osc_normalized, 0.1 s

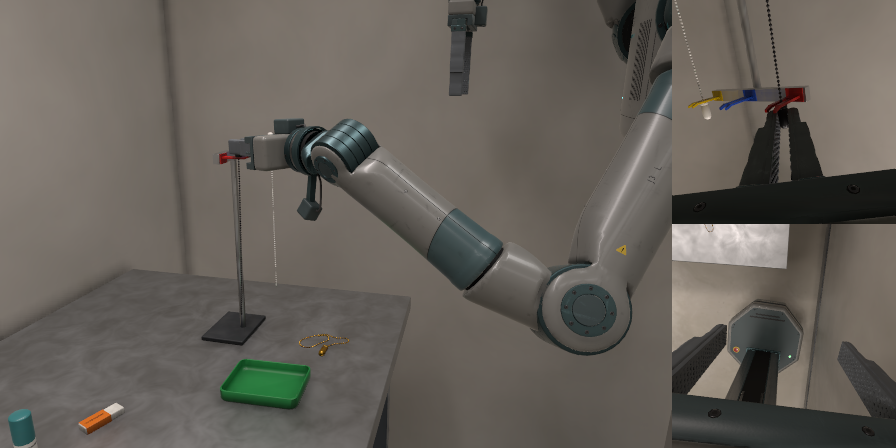R 435 -78 480, 0 0 -100, 0 -100 0, 128. L 754 282 391, 87 -48 -5, 48 88 0, 11. Camera 324 1029 491, 32 -91 -27, -94 -33 0

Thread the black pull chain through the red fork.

[0.000, 0.000, 0.000, 0.000, 0.000, 0.000, -1.00, 0.000, 0.000, 0.000, 0.000, 0.000, 0.000, 0.89]
